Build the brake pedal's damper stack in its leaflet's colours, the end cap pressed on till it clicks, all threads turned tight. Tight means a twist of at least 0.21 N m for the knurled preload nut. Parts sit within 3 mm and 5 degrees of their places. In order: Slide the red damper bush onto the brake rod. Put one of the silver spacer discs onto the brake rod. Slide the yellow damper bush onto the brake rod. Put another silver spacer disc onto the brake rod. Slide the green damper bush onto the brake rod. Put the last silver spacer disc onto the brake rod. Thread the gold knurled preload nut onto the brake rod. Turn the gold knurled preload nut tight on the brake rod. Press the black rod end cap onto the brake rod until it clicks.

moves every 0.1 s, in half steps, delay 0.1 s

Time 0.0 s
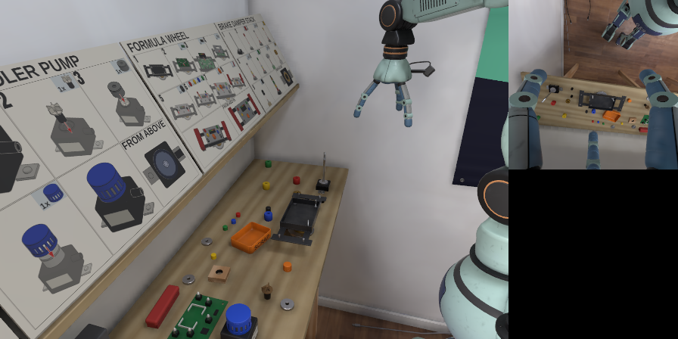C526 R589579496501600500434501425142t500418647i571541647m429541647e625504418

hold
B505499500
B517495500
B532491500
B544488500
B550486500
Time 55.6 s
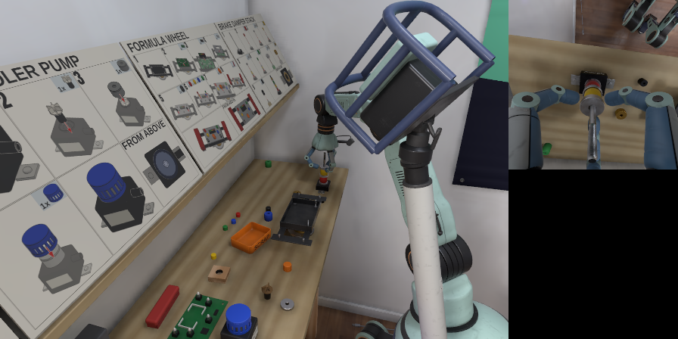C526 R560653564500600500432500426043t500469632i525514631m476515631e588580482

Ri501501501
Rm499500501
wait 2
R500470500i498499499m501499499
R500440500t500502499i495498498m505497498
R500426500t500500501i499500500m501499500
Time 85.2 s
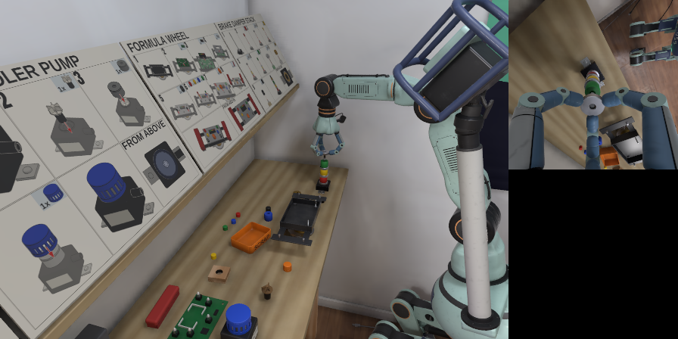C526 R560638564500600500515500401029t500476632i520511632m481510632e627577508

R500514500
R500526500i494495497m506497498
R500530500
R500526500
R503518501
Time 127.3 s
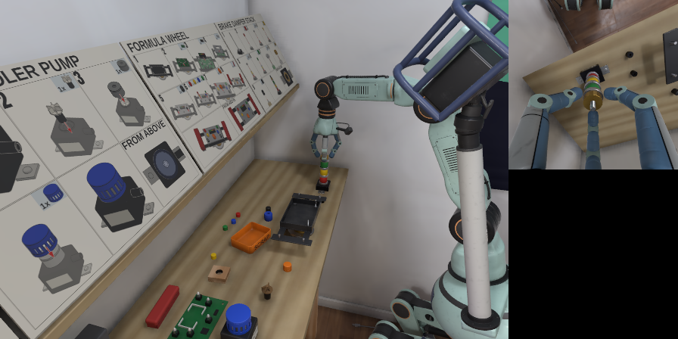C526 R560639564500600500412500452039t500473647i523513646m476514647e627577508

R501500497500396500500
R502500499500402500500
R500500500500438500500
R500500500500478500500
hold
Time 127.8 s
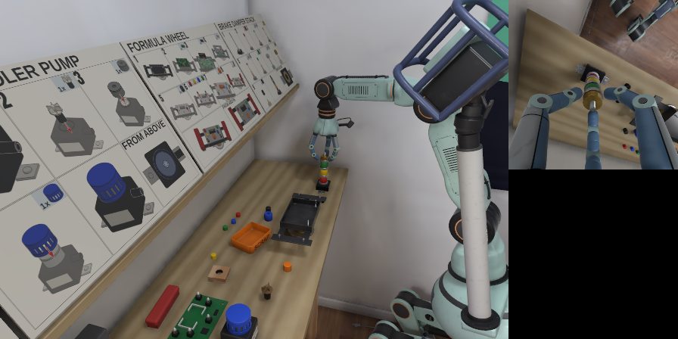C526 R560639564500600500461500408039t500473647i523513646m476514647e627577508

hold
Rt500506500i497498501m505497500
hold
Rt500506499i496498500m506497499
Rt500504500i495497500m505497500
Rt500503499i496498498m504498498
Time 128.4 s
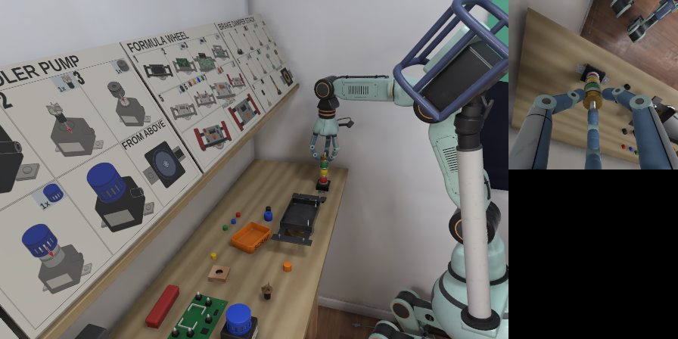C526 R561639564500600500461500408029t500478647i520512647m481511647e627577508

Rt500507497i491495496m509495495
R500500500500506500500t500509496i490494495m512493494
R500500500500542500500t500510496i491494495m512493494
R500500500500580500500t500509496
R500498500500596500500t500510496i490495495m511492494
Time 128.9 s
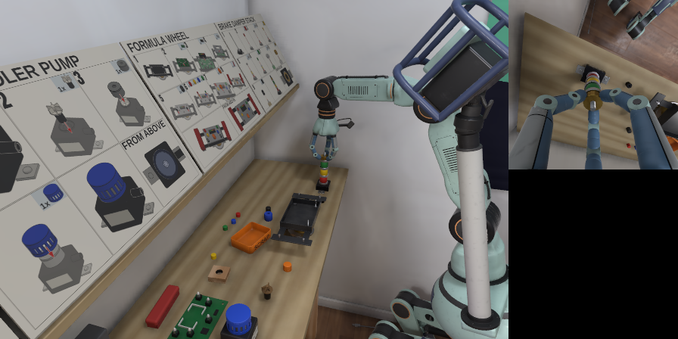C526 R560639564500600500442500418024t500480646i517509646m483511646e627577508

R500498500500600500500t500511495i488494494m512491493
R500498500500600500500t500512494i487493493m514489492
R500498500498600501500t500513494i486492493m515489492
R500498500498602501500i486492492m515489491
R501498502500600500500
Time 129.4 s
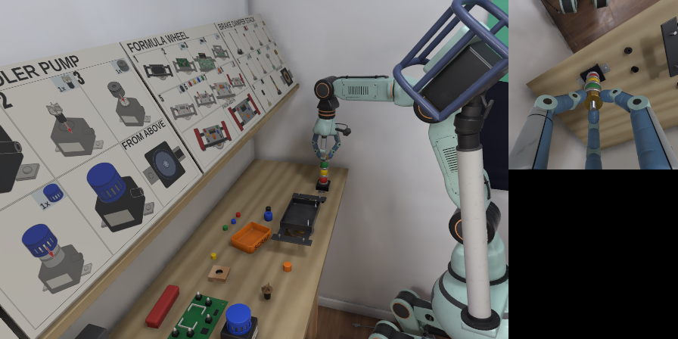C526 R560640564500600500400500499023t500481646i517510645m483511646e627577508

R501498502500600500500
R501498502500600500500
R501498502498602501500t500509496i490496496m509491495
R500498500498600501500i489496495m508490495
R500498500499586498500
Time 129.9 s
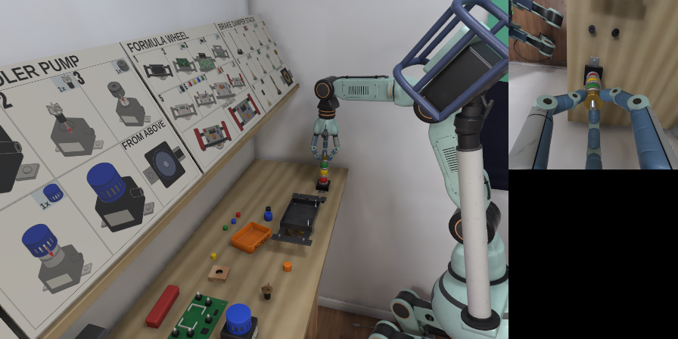C526 R560640564500600500441500581024t500480646i518509646m484511646e627577508

R500498500499576498500
R501498502500572500500t500511495i487496494m509489494
R501498502500570500500t500513494i485496493m511488493
R500498500500570500500t500514493i483495492m513489492
R501498502500570500500t500515493i481495491
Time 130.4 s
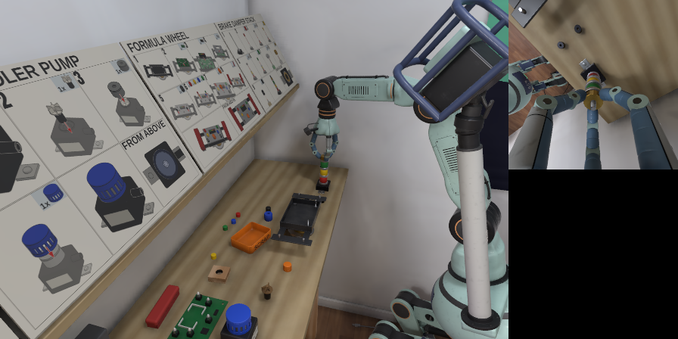C526 R561640564500600500507500600023t500480646i519508646m484508645e627577508

R501498502500570500500
R499498503500570500500
R499498503500570500500
R501498502500570500500
R501498502500570500500
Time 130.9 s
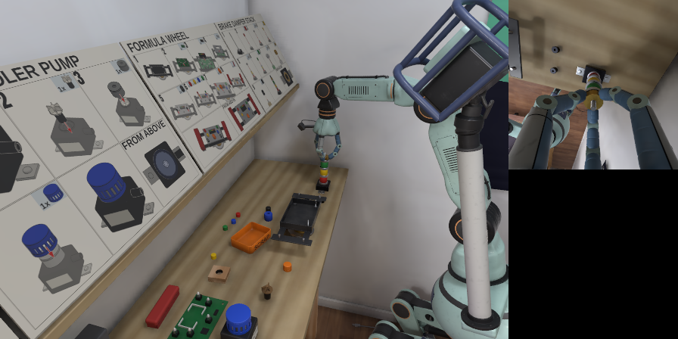C526 R561640564500600500566500575023t500480646i519507646m484509645e627577508

R502498504500570500500i480497491
R502498504500570500500
R503498501500568500500i479502492m511485492
R503498501500542500500t501514493i480505492m510483492
R504498500500516500500t501513494i479507493m509481492
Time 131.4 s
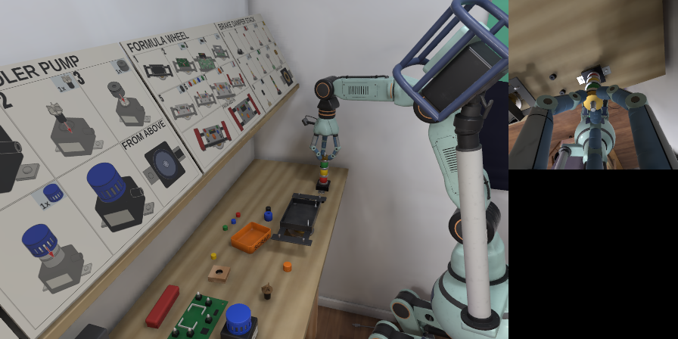C526 R560640564500600500597500523023t500481646i519502645m486513645e627577508

Rt501512494i479508493m508480492
hold
R504498500502504499500t501512494m507480492
R504498500500526500500
R504498498499550498500
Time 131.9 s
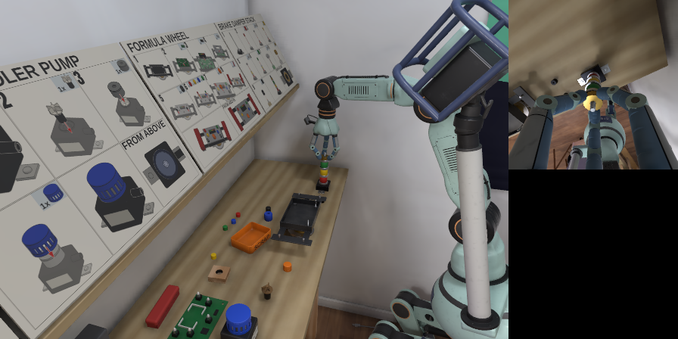C526 R560639564500600500599500517022t500481646i518504645m484511646e627577508

R504498498499560498500
R504498498500562500500t501514493m509481491
R504498498500564500500
R504498498500560500500
R502498499500538500500
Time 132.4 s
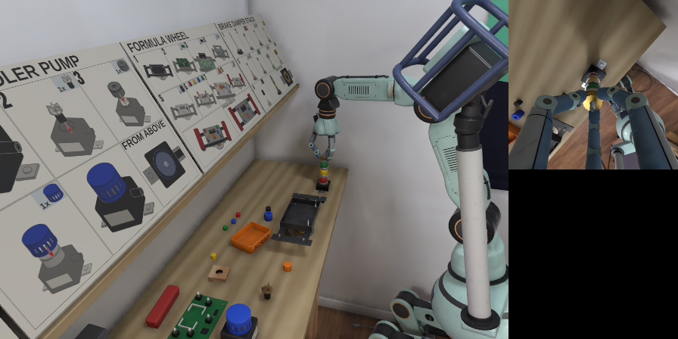C526 R561639564500600500593500463023t500481646i518504645m484512646e627577508

Rt501514493i479507492m510480490
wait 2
Rt501507497i490501497m507492496
Rt500499500i500499500m501500500
Rt500498500i502501500m498501500
R504500498500502500500t500496500i503503500m496501500
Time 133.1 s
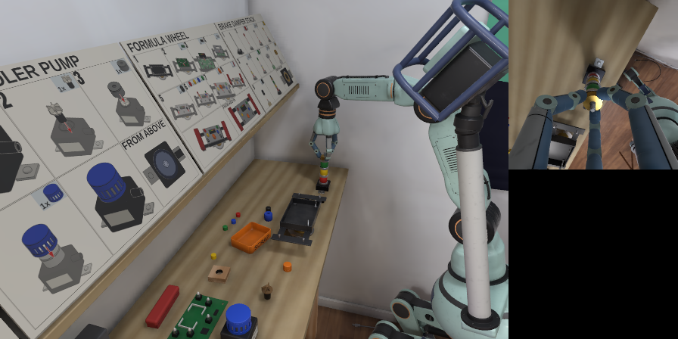C526 R561639564500600500588500453025t500479646i519503645m484513646e627577508

R502500499t500493500i506507500m493502500
Rt500493500i506509501m493502500
Ri504507501
Rm497500501
Ri500502501
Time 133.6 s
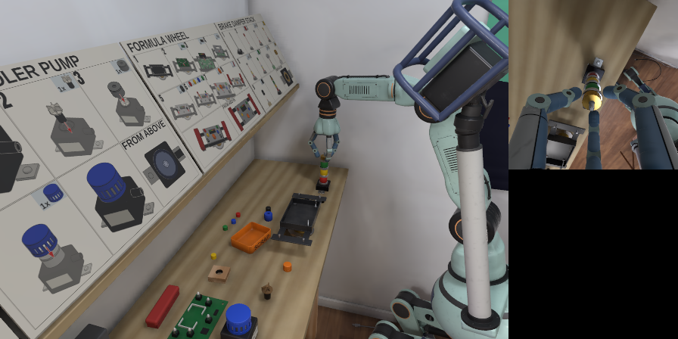C526 R561639564500600500588500452041t500471646i525513646m476515646e627577508

hold
hold
R499476498t500504501i495498500m505497500
R494452496502498499500
R479450488504492500500t500504501
R459464477505484502500t500503499i496498499m504497499
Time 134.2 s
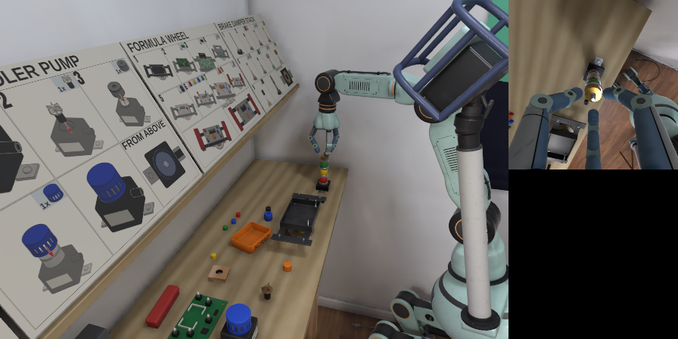C526 R559631563499600502589501455034t500474647i521512647m479512647e627577508

R438488465504474505500t500502500i499500500m500499500
R421512452504470509500
R415530449505468511500i501501500m499501500
R416542446505468511500
R419550449503470512500i501500500
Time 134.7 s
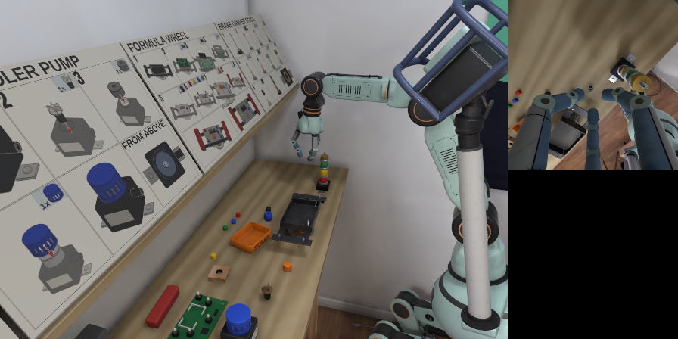C526 R536636550491599506598510484032t500476647i520512646m479512647e620580507

R421554448503468512500
R421554448504468514500
R421552448504470514500
R425554446506470513500
R431556446508472512500
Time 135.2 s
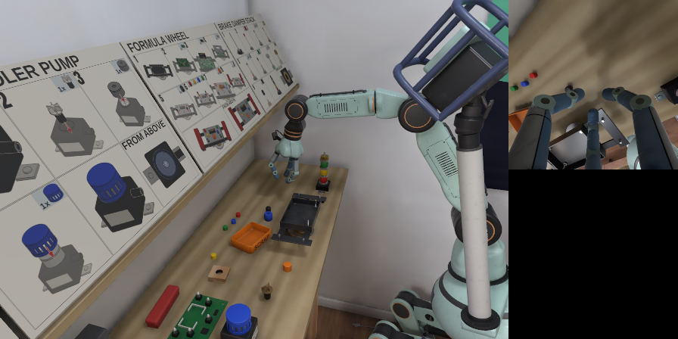C526 R516650537480598506598519510032t500476647i521512646m479512647e611584505

R446550450506476508500
R464542459503482503500
R481526478503490501500
R494510492501496502500
hold
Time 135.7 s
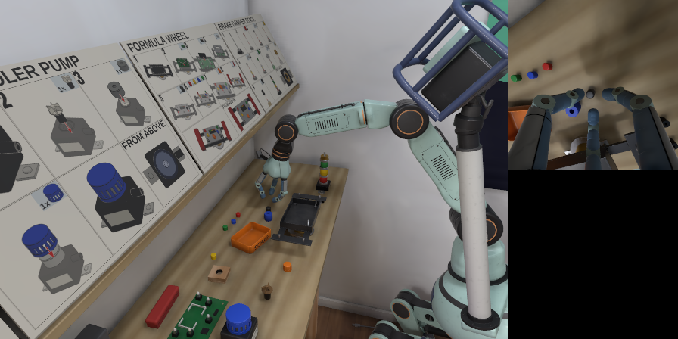C526 R507659528476597506594522525032t500476647i521512646m479512647e606586503

hold
R495514494499498494500
R492530488499494487500
R491538489495494480500
R493532494494498477500
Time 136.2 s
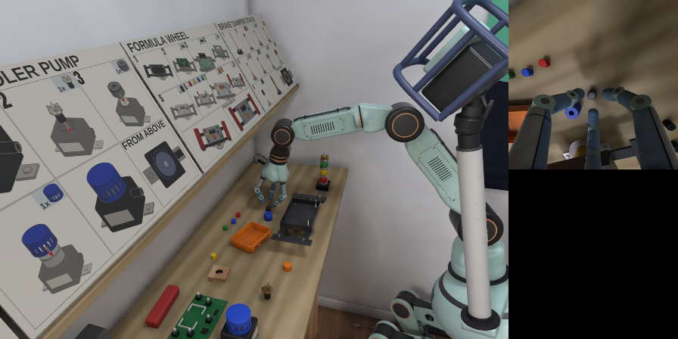C526 R506664526484599504595514528032t500476647i521512646m479512647e600591504

R495528498493500475500
R497524499495498478500
R498514501498498486500
R500504500
hold
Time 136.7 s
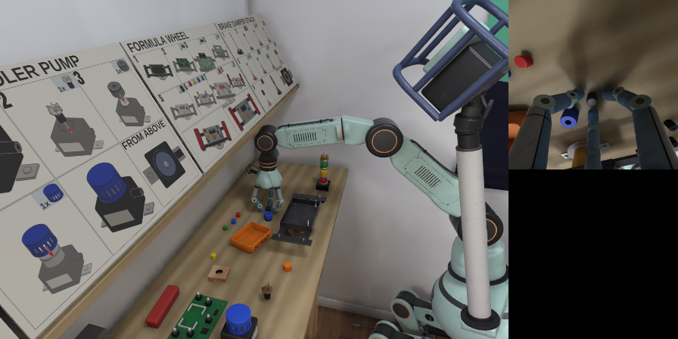C526 R506669525500600500596500528032t500476647i521512646m479512647e590601505

Rt500506500i495497500m505497500
Ri491495500m509494500
Rt500506500i491495500m506496500
Rt500506500i495497500m505497500
Rt500504498i497498498m504498498
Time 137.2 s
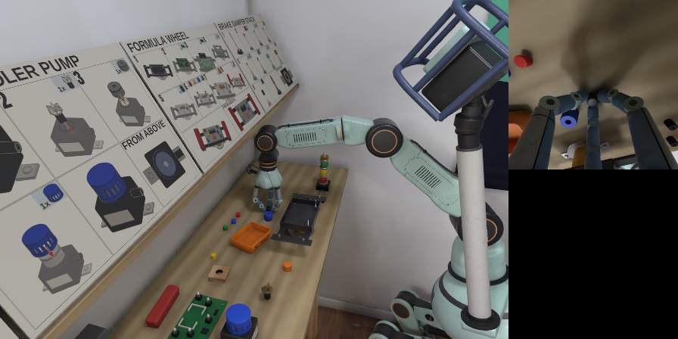C526 R506669525500600500596500528016t500483647i513508647m486508647e591601505

Rt500508496i491495495m510495495
Rt500511494i486492491m514492491
Ri487493493m513492493
Rt500511495i487492492m513492492
Rt500512494i486492492m514492492
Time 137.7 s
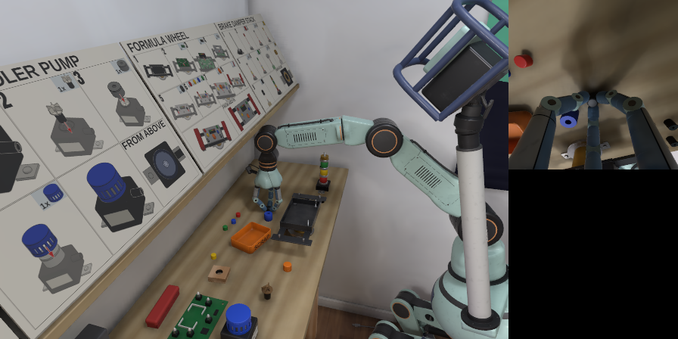C526 R506669525500600500596500528012t500485646i512507646m488507646e591601505

hold
R500498500499500503500
R501484502503500516500m514491492
R504468505506502528500
R516454510508502532500t500512494i485491491m515491491
R524446524506500528500t500513493i484490490m516490490
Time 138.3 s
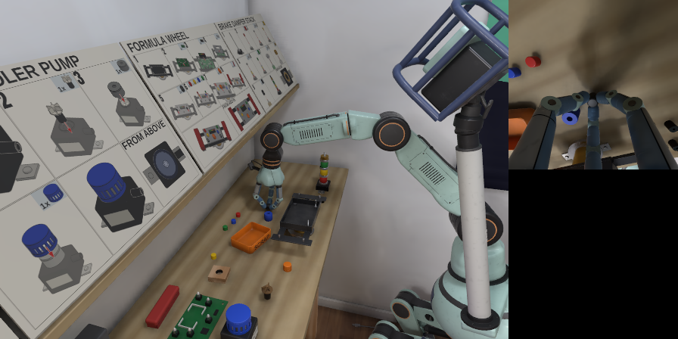C526 R507664526486599503595512528012t500485646i512507646m488507646e601590504

R540442543t500509496i489493494m511493494
R553446557497500499500
R563448557496500491500
R572448551498500490500t500510495i488493493m512493493
R576450547499500489500t500511494i487492492m514492492
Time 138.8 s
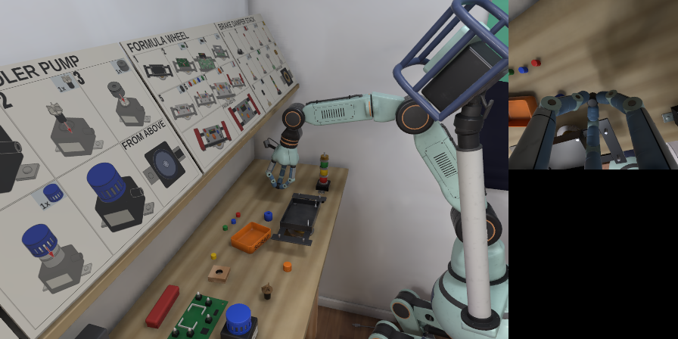C526 R520649539480598503594518528013t500485646i512507646m488507646e615582506

R577452548499500487500t500513494i485491491m515491491
R575452549499500487500i484491490m516490490
R573452550499500487500t500513493
R575452549499500487500
R575452549499500487500
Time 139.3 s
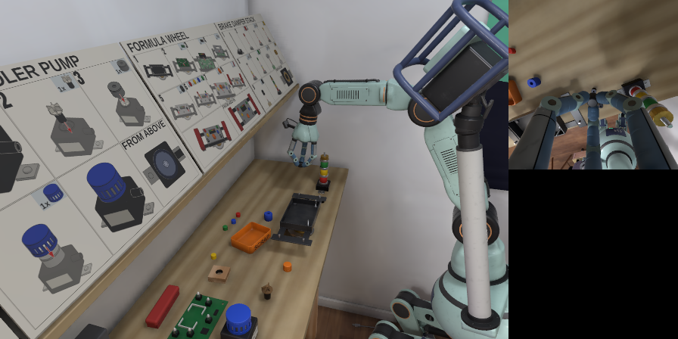C526 R541636552490599502596509528012t500485646i511507646m488507646e623578507

R572458546497500488500
R568462544497500488500
R558472535499500489500
R543482527
R523492516500500496500t500511495i487491492m514491492
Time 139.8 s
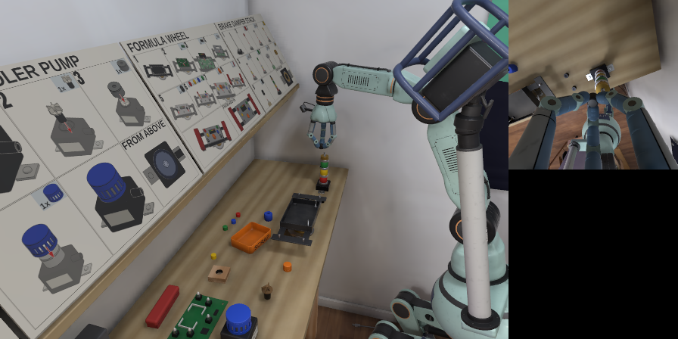C526 R559626563499600500596501527012t500485646i511507646m488507646e626577508

Rt500509496i489493494m511493494
hold
Ri489493494
Ri490493494
R500512500
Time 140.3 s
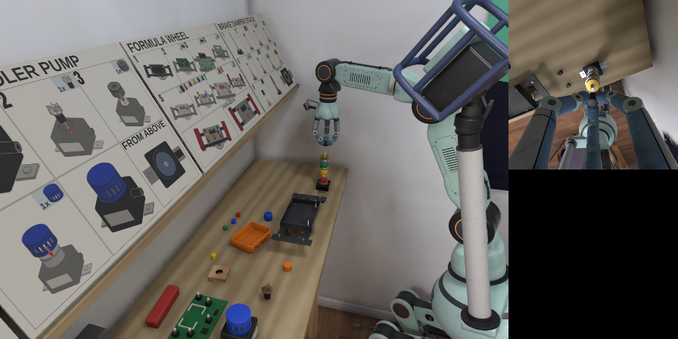C526 R561625564500600500596500528013t500485646i512507646m488507646e626578509

R502524499
R503524501
R501516502
R500514500
R500514500
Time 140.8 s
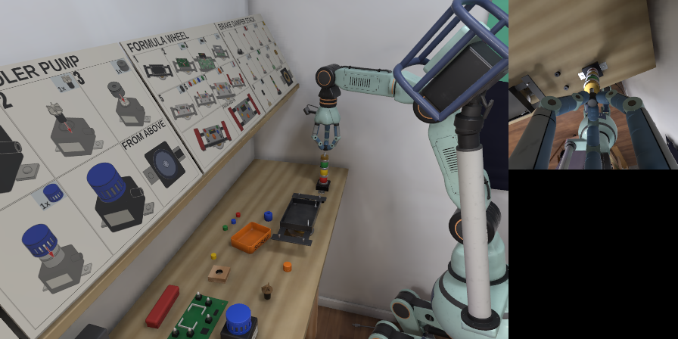C526 R561630564500600500596500528013t500485646i512507646m488507646e627577508

R500514500
R500512500
hold
Rt500510495i488493493m512492493
Rt500512494i486492492m514491491
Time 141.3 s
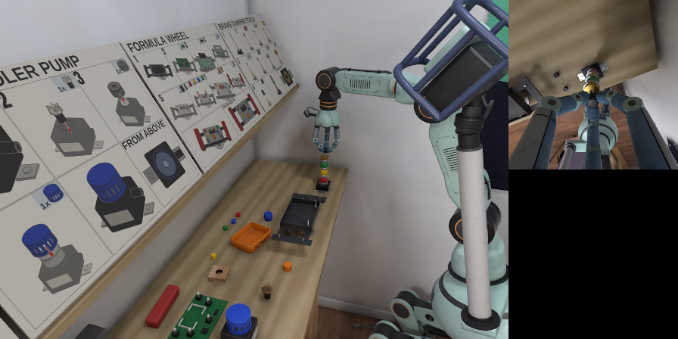C526 R561632564500600500596500528012t500485646i512507646m488507646e627577508

Rt500513494i485491491m516490490
R500504500500498500500t500513493i484490490
R500492500500492500500
R500482500500484500500
R500482500500476500500
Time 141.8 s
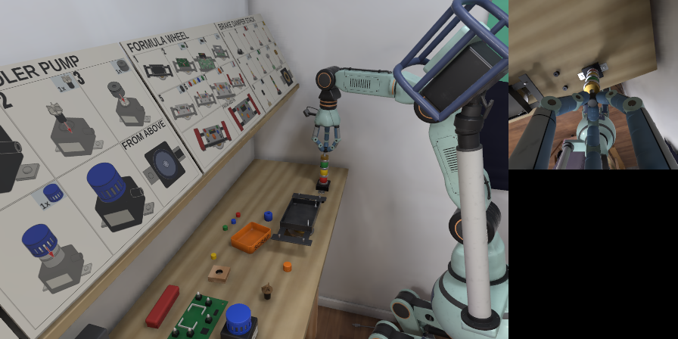C526 R561630564500600500593500536012t500485646i512507646m488507646e627577508

R500488500500468500500t501512495i486492492m514491492
R498492501500464500500t501509496i489493494m511492494
R500494500500462500500
R500494500500464500500m511493493
R500492500500464500500i490494494
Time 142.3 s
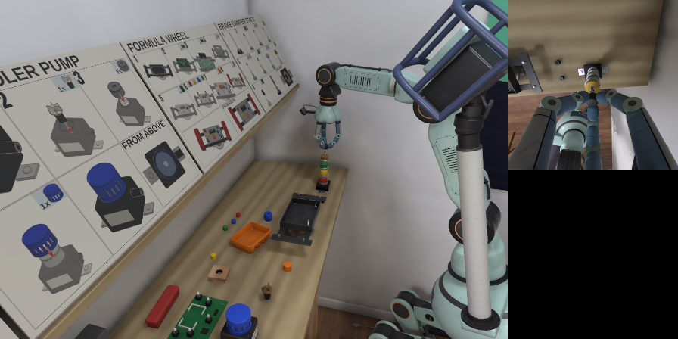C526 R561628564500600500578500562013t500485646i512507646m488507646e627577508

R500494500500464500500
R500494500500464500500
R500492500500464500500
R500494500500464500500
R500494500500464500500
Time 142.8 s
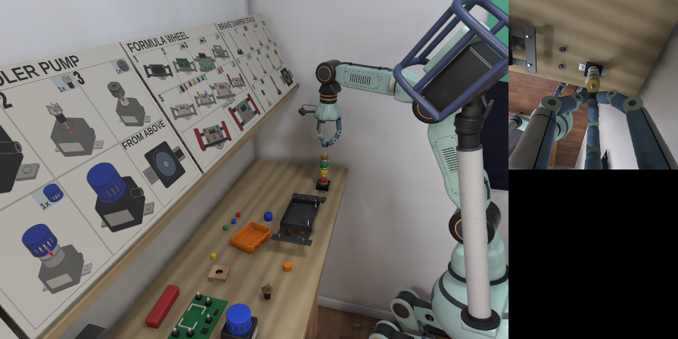C526 R561626564500600500553500585013t500485646i512507646m488507646e626577509

R500494500500466500500
R500496500500480500500
hold
hold
R498514501
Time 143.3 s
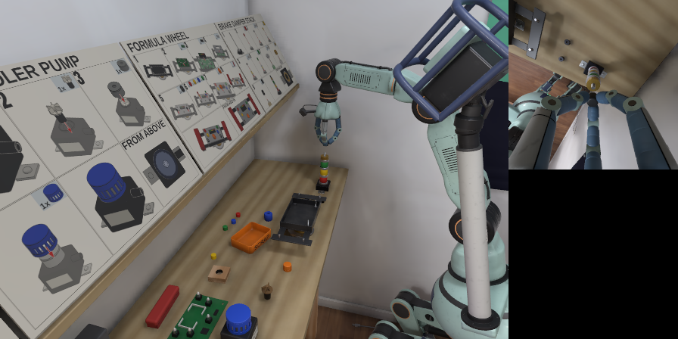C526 R561625564500600500538500592013t500485646i512507646m488507646e626578509

R498526501
R498524501
R498516501
R500514500
R500514500
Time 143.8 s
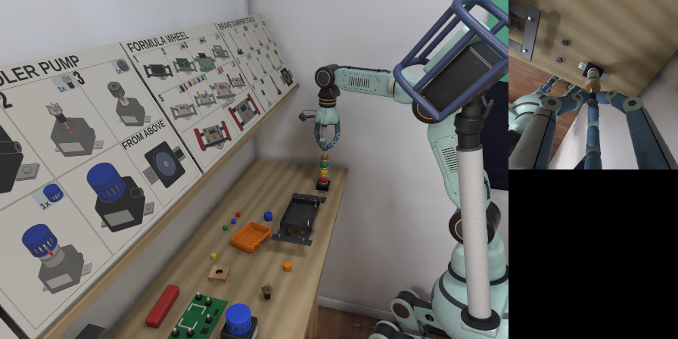C526 R561630565500600500538500592013t500485646i512507646m488507646e626577509

R500512500
R500510500
R500506500
R500504500t501512494i488492493m512492493
Rt501510495i489493494m511493494
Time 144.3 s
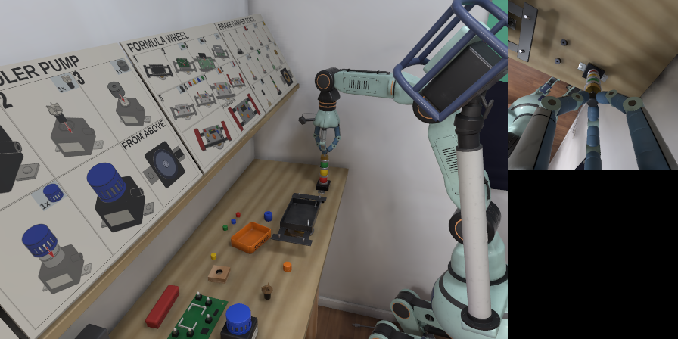C526 R561633564500600500538500592012t500485646i512507646m488507645e627577508

Rt501510495
Rt501510495
R500506500t501510495
R500512500
R500512500
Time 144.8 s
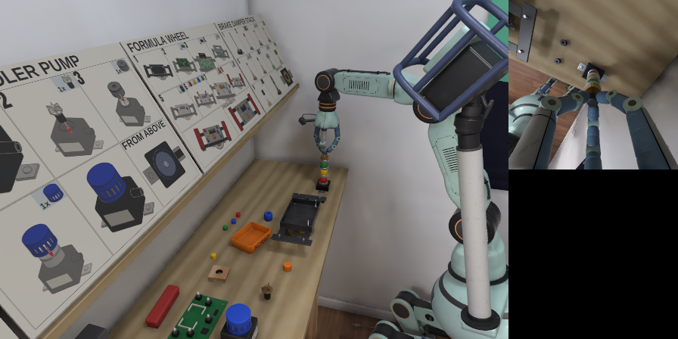C526 R561634564500600500538500592013t500485646i512507646m488507646e627577508

R500510500
R500512500t501511495i487492493m513492493
R500514500t501513493i485491491m515490491
Rt501515492i483490489m516489489
Rt501515493i483490490m516489490
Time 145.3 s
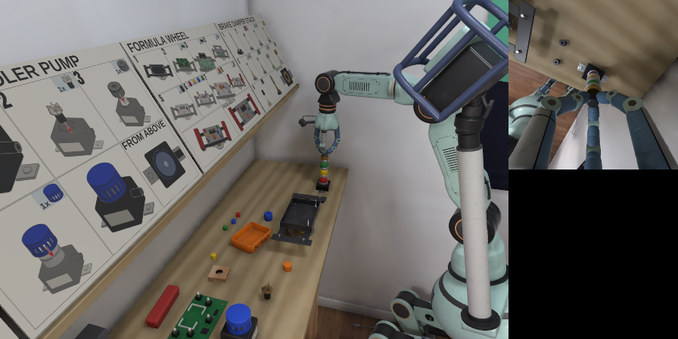C526 R561635564500600500538500592012t500485646i512507645m489507645e627577508

Rt501515492i482489489m517489489
Rt501516492
hold
R501504502
R501498502
R500496500502500499500
R500494500
R500494500t501516492
Rt501515492
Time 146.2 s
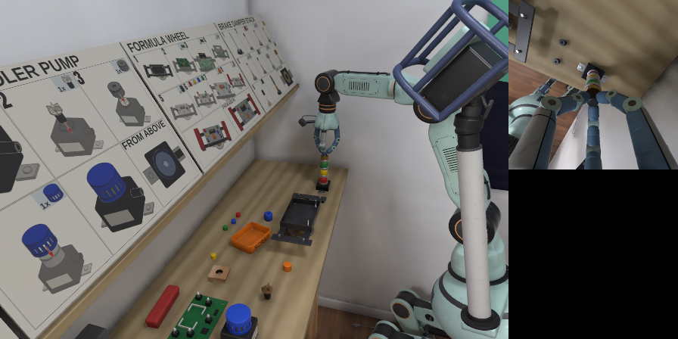C526 R561634564500600500538500592012t500485646i512507646m489507645e627577508

Rt501515492i483490489m516489490
Rt501515492m516490490
Rt501514492i484490490
Rt501514492m515490490
R500500500t501511495i488493493m512492493
Rt500504499i496498498m504497498
Rt500499500i501501500m499501500
Rt500497500i503502500m497502500
Rt500495500i504502500m496502500
Rt500488500i511506500m488506500
Rt500490500i509505500m490505500
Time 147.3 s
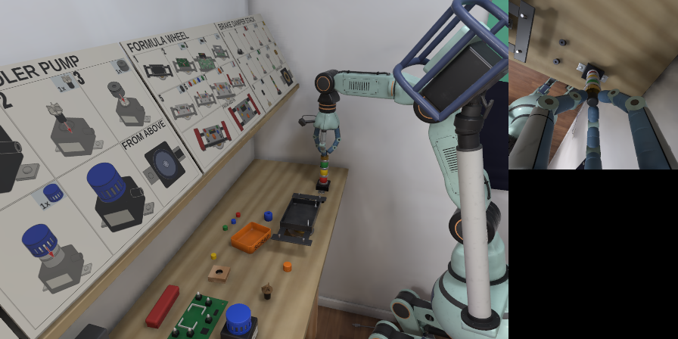C526 R561634564500600501538499592025t500478647i517510646m483510646e627577508

Rt500494500
hold
hold
R500496500
R502478499
R504460500
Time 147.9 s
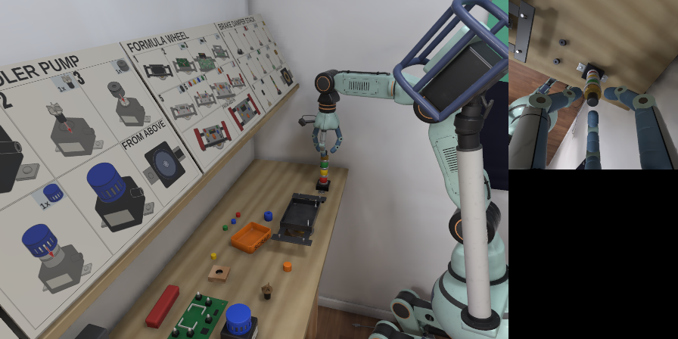C526 R561633564500600501538500592039t500472647i524514646m476514646e627577508

R519454494
R536456488
R554458480m500500501
R563462478
R554470480
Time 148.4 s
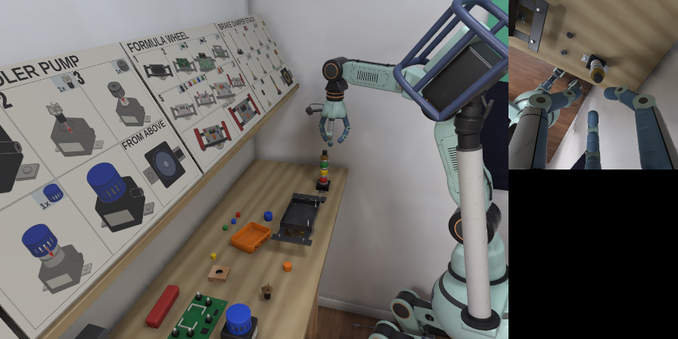C526 R570621561500600501538500592040t500472647i524514646m476514647e635573502

R542478485
R523488492
hold
hold
hold
